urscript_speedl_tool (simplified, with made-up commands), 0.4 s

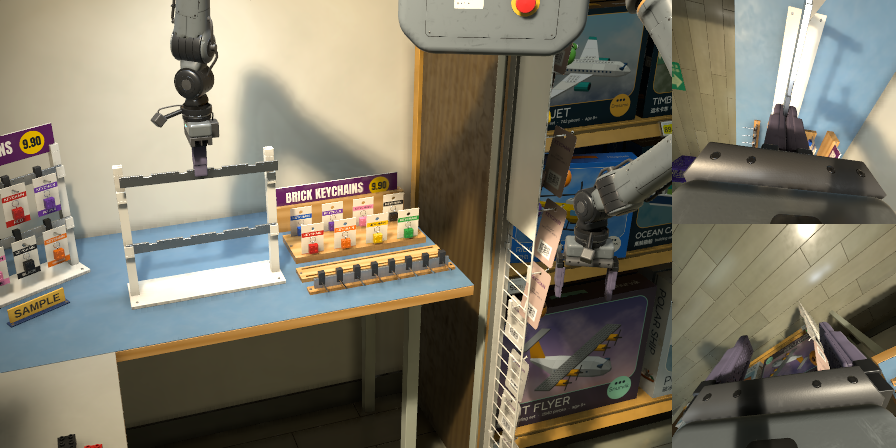R 524 892 1490, 0 100 0, -99 0 17, 94. L -321 679 1695, -2 100 -1, -31 0 95, 6. Base. Camera 992, -1 44 90, 100 1 0

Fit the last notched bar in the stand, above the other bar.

right: speedl(in_tool([0.000, 0.000, 0.000, 0.00, 0.00, 0.00]), a=5)
right: rq_move(0)
left: speedl(in_tool([0.017, 0.021, 0.001, -0.01, 0.01, 0.00]), a=5)
left: rq_move(255)
set_base([0.000, 0.000, 0.000])
